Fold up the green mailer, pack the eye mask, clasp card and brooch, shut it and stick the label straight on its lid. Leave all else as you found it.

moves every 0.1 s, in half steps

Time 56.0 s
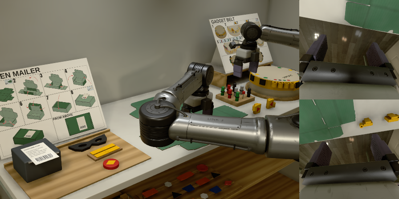C522 R605619620500600500578500563094e684585609 L544639539500600500578500563094e507604466

hold
R500496500 L500496500
R500486500e500486500 L500486500e500486500
R500472500e500472500 L500472500e500472500
R498460501e500462500 L498462501e500462500
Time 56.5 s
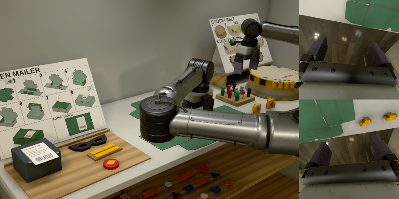C522 R605615620500600500578500563094e684582609 L544636538500600500578500563094e507601466

R500452500e500456500 L500452500e500456500
R500446500e499452498 L500446500e501452502
R500458500e500460500 L500458500e500460500
R500462500e500462500 L500462500e500462500
R500464500e500462500 L500464500e500462500
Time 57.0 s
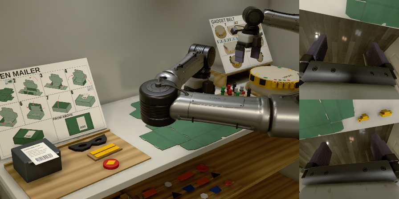C522 R605603620500600500578500563094e684571609 L544623538500600500578500563094e507590466

R500462500e500462500 L500462500e500462500
R500462500e500462500 L500462500e500462500
R500460500e500460500 L500460500e500460500
R500462500e500462500 L500462500e500462500
R500466500e500464500 L500464500e500464500
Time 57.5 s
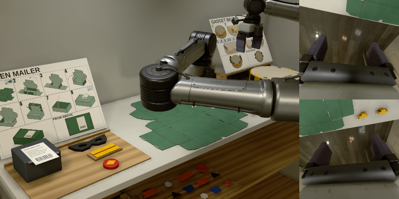C522 R605591621500600500578500563094e684560609 L544611538500600500578500563094e507579466

R500466500e500466500 L500466500e500466500
R500466500e500466500 L500466500e500466500
R500466500e500466500 L500466500e500466500
R500472500e501468502 L500474500e500468500
R500484500e501478502 L500486500e500478500
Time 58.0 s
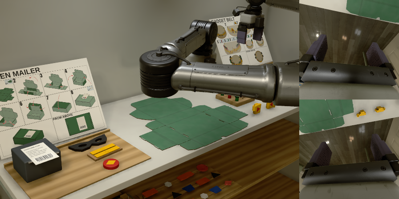C522 R605583621500600500578500563094e684551609 L544603539500600500578500563094e507570466

Re503492501
hold
hold
R500498500
hold
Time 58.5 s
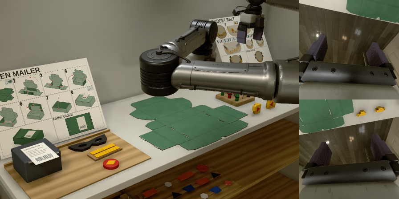C522 R605583621500600500578500563094e685550609 L544603538500600500578500563094e507569466

B505500501
B518500502
B533500503
B540500504
B536500504
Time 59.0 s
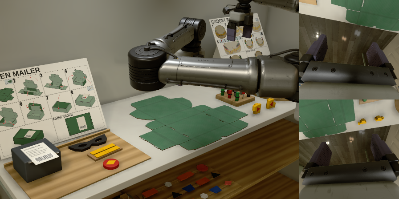C522 R596583630500600500577500563094e676550619 L536603547500600500577500563094e500569474

B521500503
hold
hold
hold
hold
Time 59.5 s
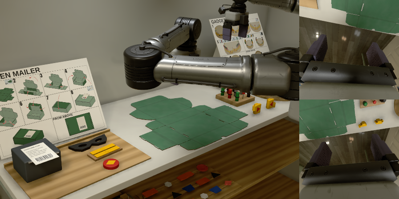C522 R592583633500600500577500564094e672550623 L532603550500600500577500564094e497569477

hold
hold
R490548506500500500460 L477534520500500500460
R477596516500500500460 L454566540500500500460
R473614518500500500460 L445580545500500500460
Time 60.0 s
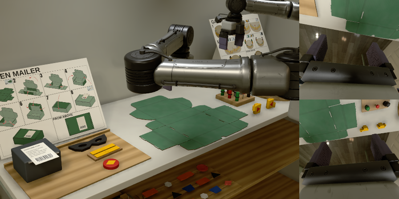C522 R588596635500600500577500564094e670555623 L526612556500600500577500564094e497572479

R475610517e478546501 L445578545
R475612517 L447580544
R475612517500500500460 L448580546501500502460
R475614517500500500460 L447582544501500502460
R475614517501500502460 L449584543503500501460e517528534
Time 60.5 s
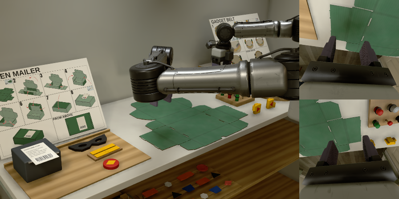C522 R582627640501600499577500564055e662570623 L511635568500600499577500564053e501582486

R477614516501500502460 L450584542503500501460
R477612516501500502460e457552485 L450582542501500502460
R477612516501498502460 L450584542500500500461
R478604515 L454580540
R486566508 L472550523
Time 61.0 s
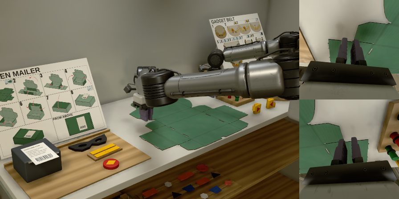C522 R576654644500600499577500564014e650585618 L499655578501600499577500564012e509592499

L491516508
hold
hold
R496524498 L502524503
R494548494 L505548504
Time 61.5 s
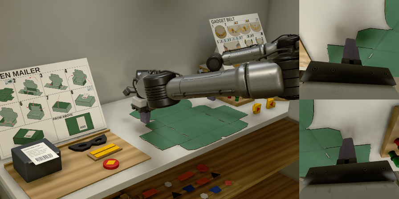C522 R575661644500600500577500564000e648588617 L498661580500600500577500564000e511593501

R496550493 L506550503
R497534499 L504534502
R497518499 L500516504
R497504499 L502506503
R494500494 L507500505
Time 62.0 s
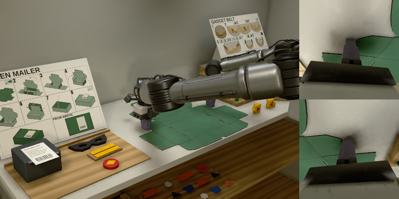C522 R574667643500600500577500564000e646593614 L499667580500600500577500564000e514598503

R491498492 L511498507
R492492493 L507492505
R496484498500500500500 L504486502
R494478497 L505478504
R493474495e499480505 L507472508
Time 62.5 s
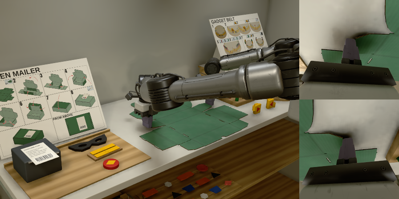C522 R573664642500600500577500564000e645591614 L500664581500600500577500564000e513597503

R491468492 L510468510
R486464487 L514464513
R482466485 L518466515
R478470482 L522468518
R477472481 L525472520e502484512
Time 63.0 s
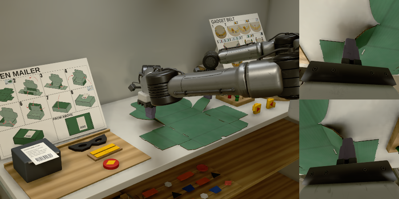C522 R569654639500600500577500564000e645586616 L504654584500600500577500564000e512593504

R474476478 L526476522e504484516
R474486478 L526486522e508490518
R473494476 L529494523
R468502472 L534502527
R463510468 L538510531
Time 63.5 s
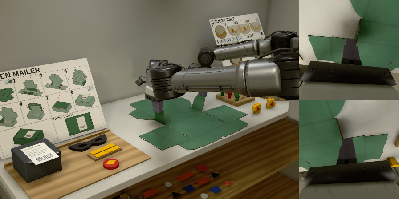C522 R563650634500600500577500564000e640584614 L510651590500600500577500564000e515590510

R460518463 L540508530
R458522462 L537510529
R461518467e458508475 L538518531
R469526474e463510475 L535526529
R474534478 L529534523
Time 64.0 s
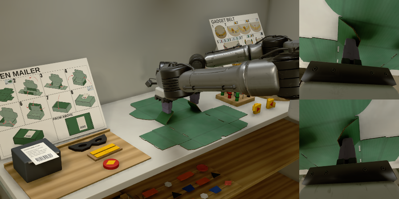C522 R552657624500600500577500564000e629587607 L521657599500600500577500564000e524593518

R477538481 L522538518
R486536487 L515536510
R491530492 L508530507
R495522496 L505522504
R499514498 L501514502
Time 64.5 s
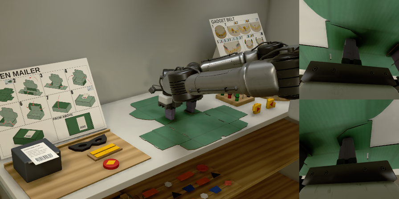C522 R549664622500600500577500564000e624593602 L524664601500600500577500564000e530597523

hold
R502502499 L500502500
R507480505 L494482494
R516458512 L486458487
R526446525 L472446479
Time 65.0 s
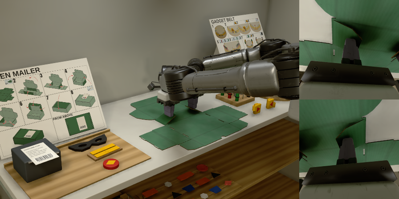C522 R551659623500600500577500564000e627590605 L522658599500600500577500564000e527595520

R537450532e541466536 L463450471e451470466
R547466538e546472536 L453464462
R551482540 L448482458
R552496542 L449496455
R548504539 L454506460
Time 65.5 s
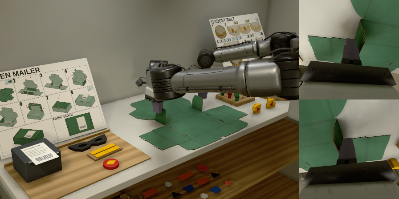C522 R564652634500600500577500564000e639585614 L509652589500600500577500564000e515591510

R530506524 L472506475
L491502492
hold
hold
R533500474 L519500464
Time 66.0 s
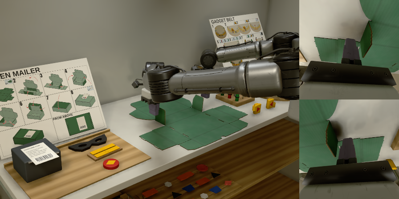C522 R567653636500600500577500564000e642585615 L507653586500600500577500564000e513591507

R565500449e580488531 L539500427
R582502437e589486530 L547504409
R578502439e582490522 L545504410
R576502443 L543502413
R577506442 L543506413e475500429
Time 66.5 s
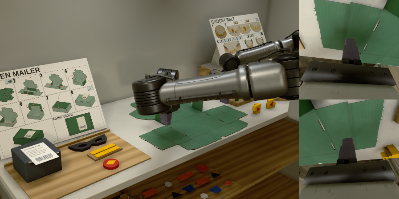C522 R586653621499600500577500564000e664583622 L518653565500600500577500564000e503592485

R580510438 L546512411e480500433
R578512439 L544514412e486506435
R576516440 L544516412e488506435
R572516445 L541516419
R545510465 L527510450
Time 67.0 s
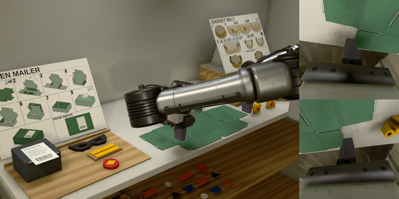C522 R608657604499600500577500564000e683584623 L531657540500600500577500564000e499593467

hold
hold
hold
R496526498 L503526501
R494548497 L503550505
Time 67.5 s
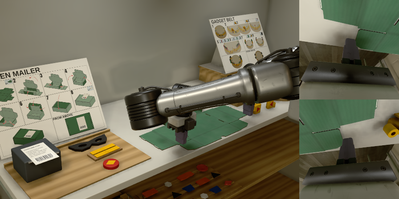C522 R608661604500600500577500564000e683585622 L531661540501600500577500564000e499594466

R494548497 L503548505
R497534499 L504534502
R497518499 L502518503
hold
R494500497 L505500504
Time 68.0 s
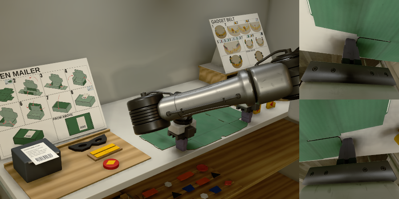C522 R607667603500600500577500564000e681590621 L532667541500600500577500564000e501599468

R489498493 L509498508
R492492493e489494501 L508492507
R496484498e495486503 L505486504
R495478496 L506478503
R493474492 L507472505
